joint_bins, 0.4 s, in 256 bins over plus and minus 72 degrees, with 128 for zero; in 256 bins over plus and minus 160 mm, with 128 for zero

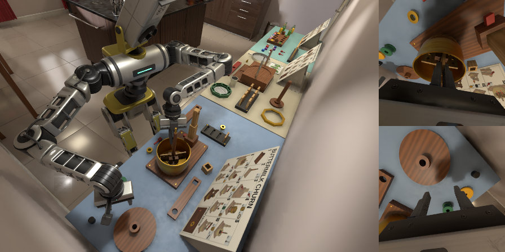R joints 69 60 -64 89 -101 97 51, 473 -365 882, 0 0 -100, -43 -90 0, 58. L joints 103 12 -100 109 -101 70 -111, 397 -58 925, 31 -19 -93, 53 85 0, 5. Torso joints 357. Base. Camera 749 -394 1581, -42 52 -74, 68 72 12

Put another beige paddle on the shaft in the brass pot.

128 128 128 128 128 128 128 135 127 128 127 128 126 127 128 0 128 128 128 128
